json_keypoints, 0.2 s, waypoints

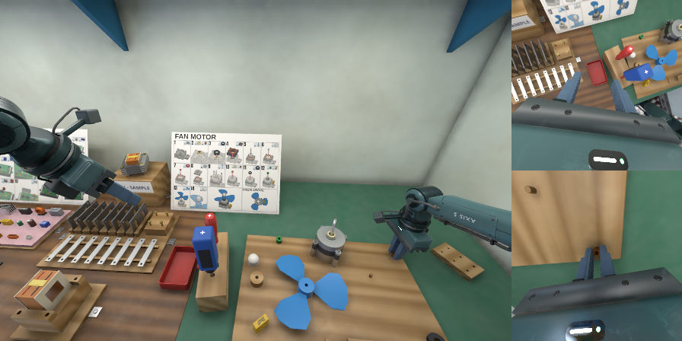R 549 -395 28, 0 -1 -100, 99 10 -1, 13. L 446 288 312, 44 -25 -86, -50 -86 0, 56. Base. Camera 118 4 585, 84 4 -54, 5 -100 0
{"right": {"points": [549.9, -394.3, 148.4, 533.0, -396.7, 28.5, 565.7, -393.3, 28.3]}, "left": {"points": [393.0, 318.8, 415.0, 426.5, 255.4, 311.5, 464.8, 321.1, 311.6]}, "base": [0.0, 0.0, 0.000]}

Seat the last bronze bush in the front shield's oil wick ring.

{"right": {"points": [550.1, -393.2, 169.4, 535.7, -395.4, 49.5, 563.0, -392.6, 49.3]}}
